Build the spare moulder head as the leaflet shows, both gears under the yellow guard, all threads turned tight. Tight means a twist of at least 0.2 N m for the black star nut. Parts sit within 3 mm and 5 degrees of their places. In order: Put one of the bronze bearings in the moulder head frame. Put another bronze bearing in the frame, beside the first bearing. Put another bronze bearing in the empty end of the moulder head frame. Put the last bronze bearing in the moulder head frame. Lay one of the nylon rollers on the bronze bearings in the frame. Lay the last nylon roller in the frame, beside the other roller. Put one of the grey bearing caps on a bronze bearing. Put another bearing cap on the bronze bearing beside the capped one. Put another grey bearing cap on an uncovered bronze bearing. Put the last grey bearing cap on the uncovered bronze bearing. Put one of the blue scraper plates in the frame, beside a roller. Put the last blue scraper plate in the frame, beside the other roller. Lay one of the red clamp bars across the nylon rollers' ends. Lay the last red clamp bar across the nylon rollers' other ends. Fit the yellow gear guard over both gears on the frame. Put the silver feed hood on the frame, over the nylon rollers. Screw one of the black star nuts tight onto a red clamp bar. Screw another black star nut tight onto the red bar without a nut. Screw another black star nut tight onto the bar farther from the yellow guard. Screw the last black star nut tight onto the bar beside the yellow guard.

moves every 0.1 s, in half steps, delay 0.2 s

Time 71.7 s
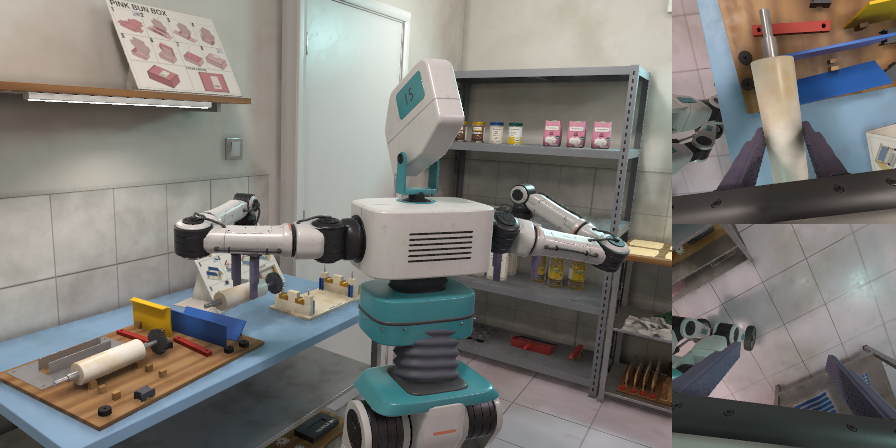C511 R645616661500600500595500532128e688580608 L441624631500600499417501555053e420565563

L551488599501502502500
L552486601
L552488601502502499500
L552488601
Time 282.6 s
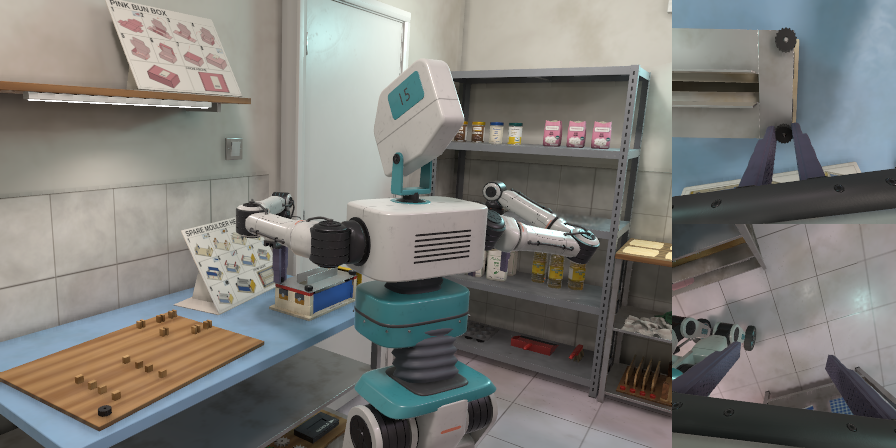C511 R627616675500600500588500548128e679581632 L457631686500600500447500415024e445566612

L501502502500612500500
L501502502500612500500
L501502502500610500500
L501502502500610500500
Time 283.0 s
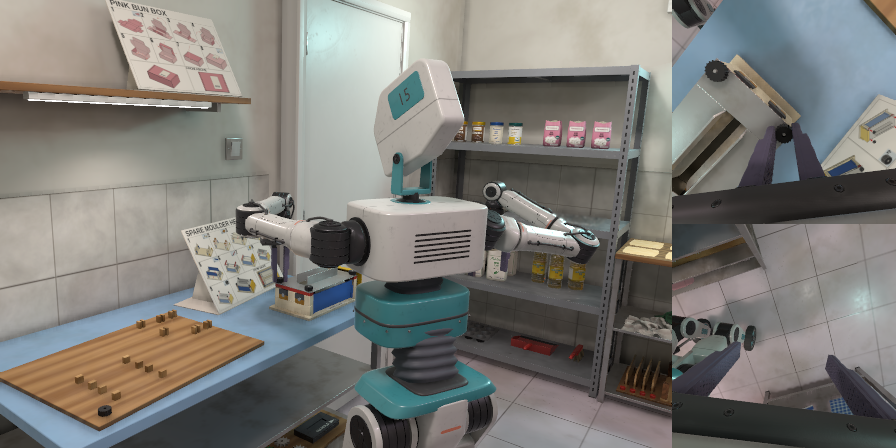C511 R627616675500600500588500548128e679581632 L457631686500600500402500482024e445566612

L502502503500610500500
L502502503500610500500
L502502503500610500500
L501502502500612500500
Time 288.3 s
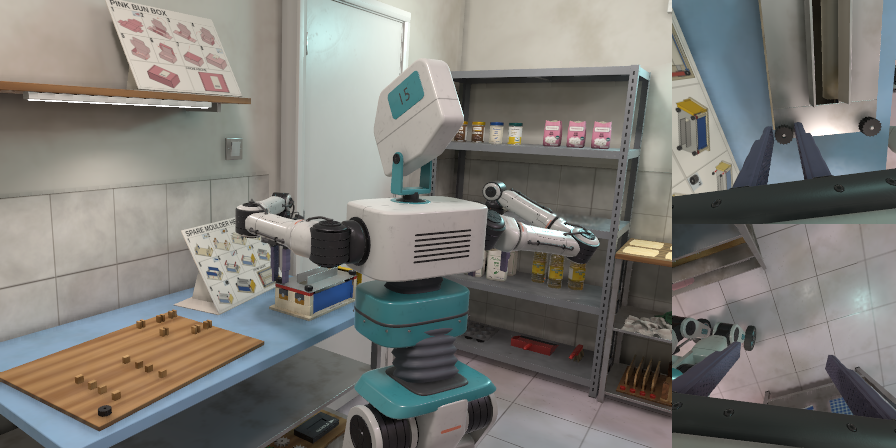C511 R627616675500600500588500548128e679581632 L457631686500600500587500451032e445566612

hold
L500500500500500500481
hold
hold
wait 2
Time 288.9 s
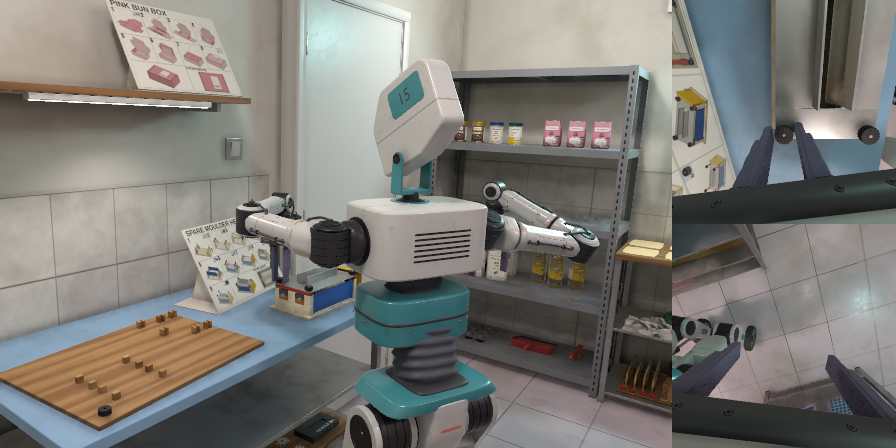C511 R627616675500600500588500548128e679581632 L457631686500600500589500455032e445566612

hold
L500500500500526500500
L500500500500570500500
L500500500500600500500
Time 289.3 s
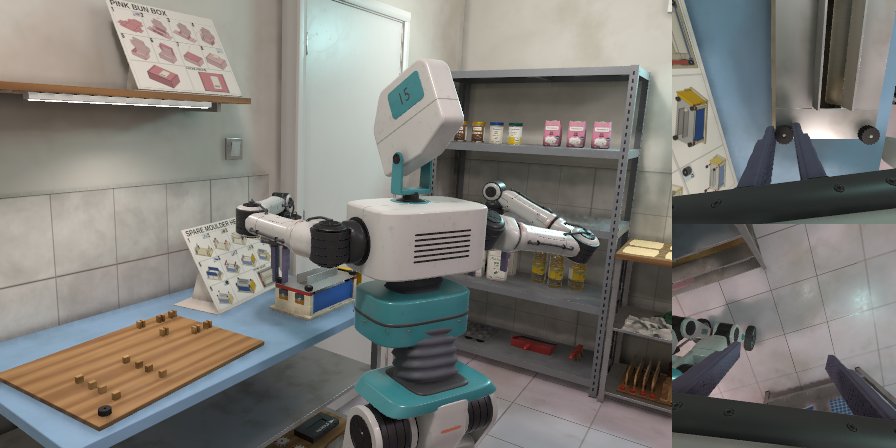C511 R627616675500600500588500548128e679581632 L457631686500600500588500453026e445566612

L500500500500610500500
L500500500500612500500
L498500501501612502500
L498500501500612500500
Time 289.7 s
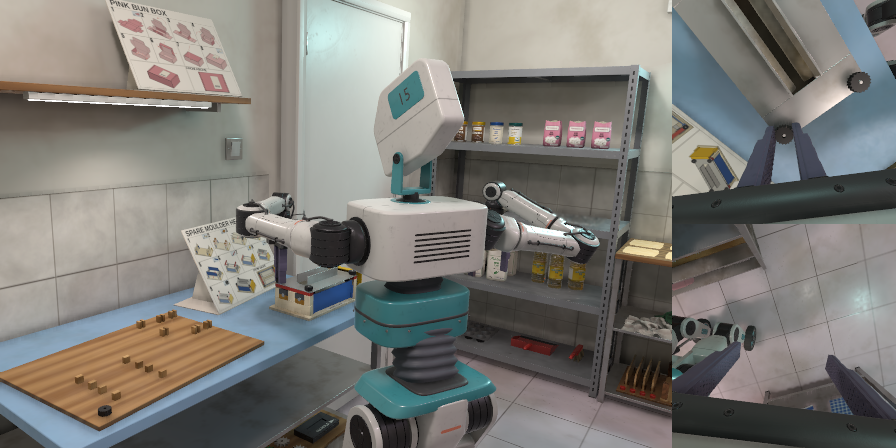C511 R627616675500600500588500548128e679581632 L457631686500600500534500406026e445566612

L498500501500610500500
L500500503501612502500
L500500503500612500500
L500500503502612499500
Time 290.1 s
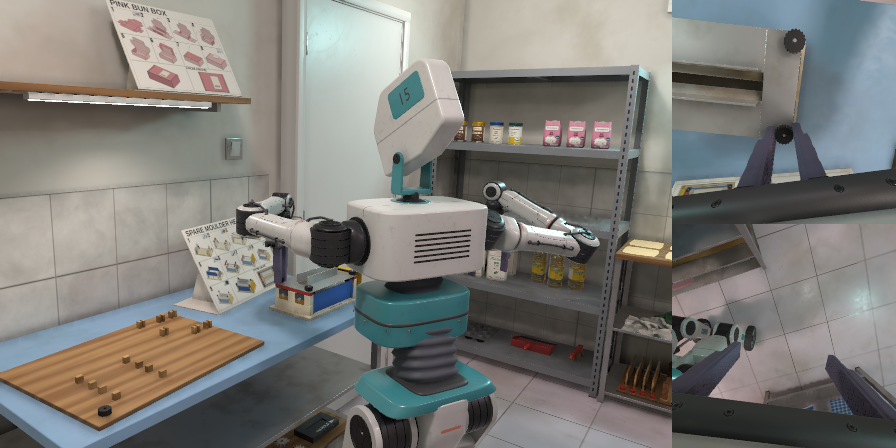C511 R627616675500600500588500548128e679581632 L457632686500600500454500411026e445566612

L500500503502612499500
L501500504502612499500
L501500504502612499500
L501498504502612499500
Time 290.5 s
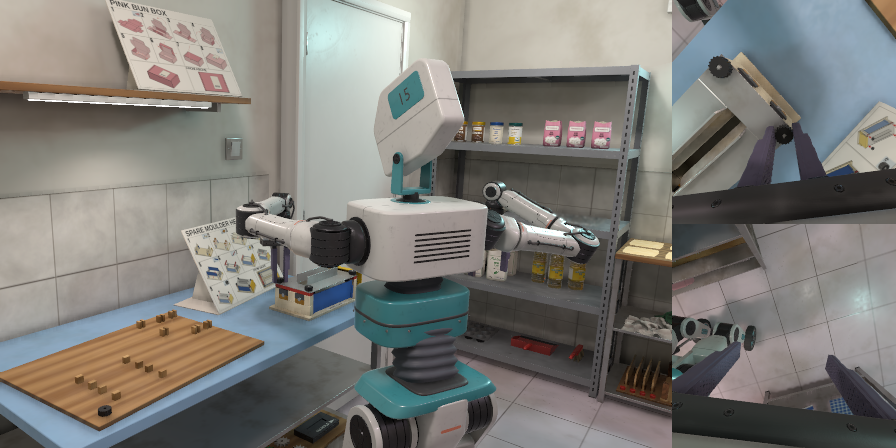C511 R627616675500600500588500548128e679581632 L457632685500600499403500475026e445566612

L501498504502612499500
L501498504502612499500
L504498505502614499500
L504498505500614497500
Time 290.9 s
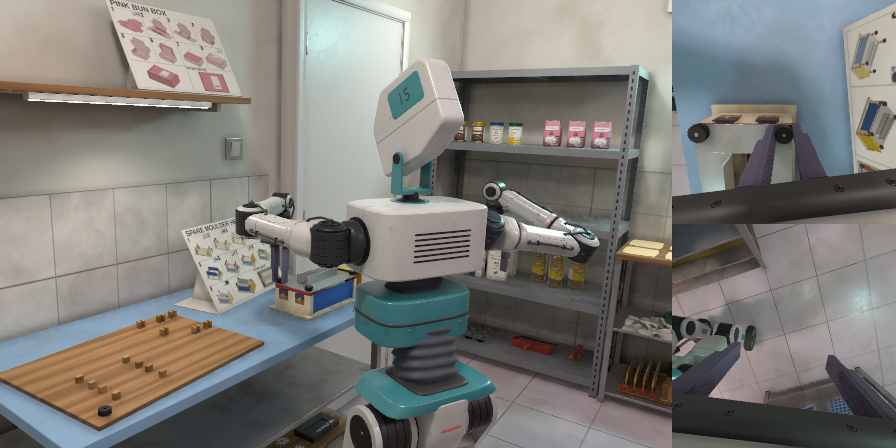C511 R627616675500600500588500548128e679581632 L457632686499600500416500555026e445566612

L502498503499612498500
L502498503500612500500
L504498502500612500500
L504498502499612498500
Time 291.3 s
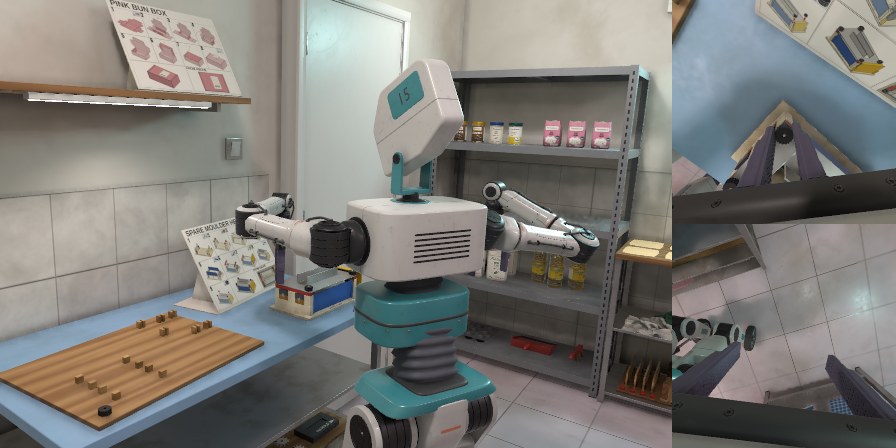C511 R627616675500600500588500548128e679581632 L457632686499600500485500599026e445566612

L504498502499612498500
L504498502500614500500
L503498500500614500500
L503498500500612500500
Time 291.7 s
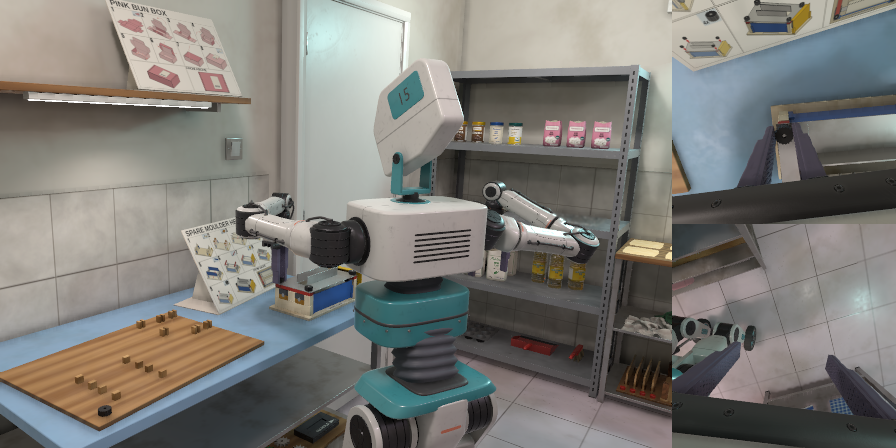C511 R627616675500600500588500548128e679581632 L457632686500600500563500578026e445566612

L503498500500612500500
L503498500500588500500
L502498499500544500500
hold
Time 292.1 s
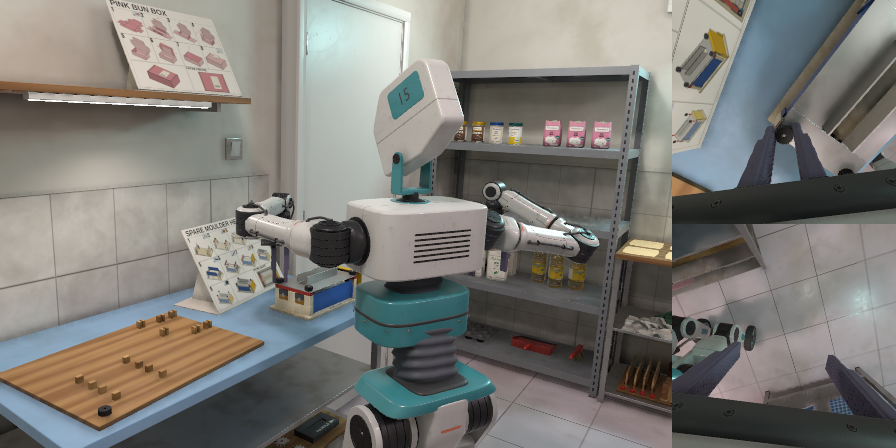C511 R627616675500600500588500548128e679581632 L457632686500600500600500507026e445567612

hold
L502498499500500500510
L502498499500500500506
hold
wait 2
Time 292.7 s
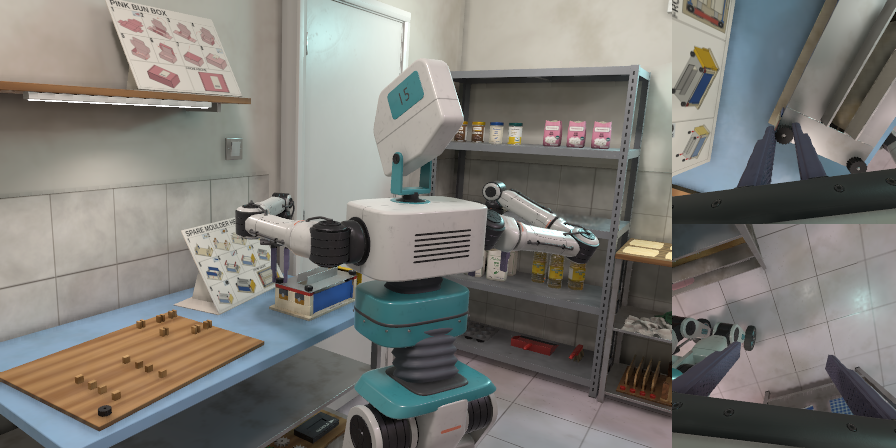C511 R627616675500600500588500548128e679581632 L457632686500600500600500496026e445567612

hold
L498500501500492500500
L498500501500454500500
L500500500500412500500
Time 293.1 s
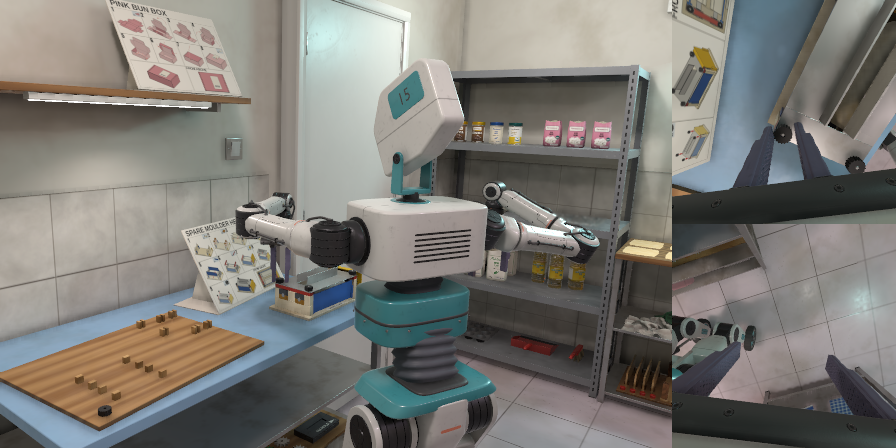C511 R627616675500600500588500548128e679581632 L457631686500600500600500499032e445566612

L500500500500392500500
L500502500499388498500
L500502500500388500500
L500500500500388500500
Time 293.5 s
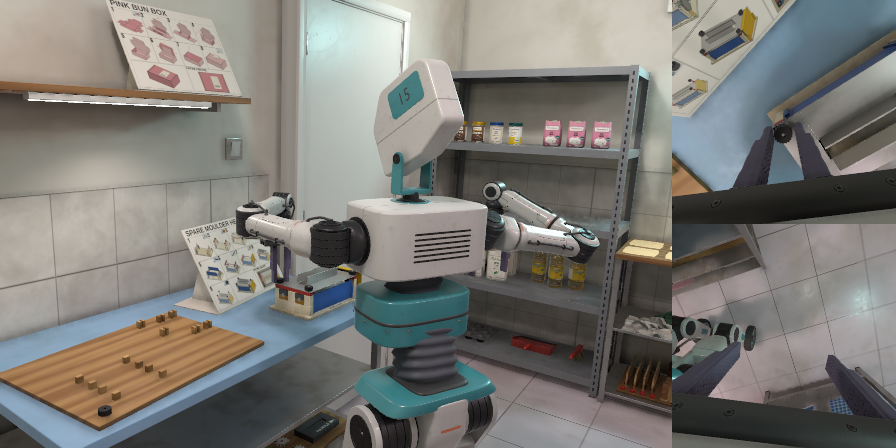C511 R627616675500600500588500548128e679581632 L457631686500600500582500558032e445566612

L500500500500388500500
L500500500500388500500e499492496
L500500500500390500500
L500498500500390500500
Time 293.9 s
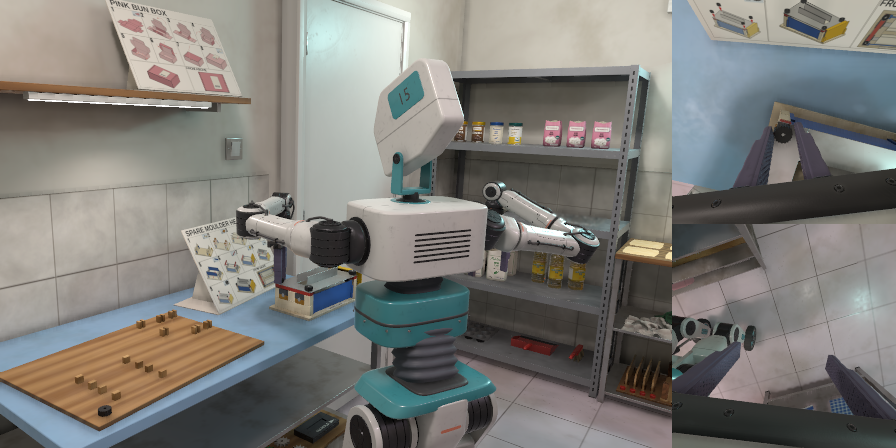C511 R627616675500600500588500548128e679581632 L457632686500600500512500599032e445567612

L500500500500388500500
L500500500500388500500
L500500500500388500500
L500500500500388500500
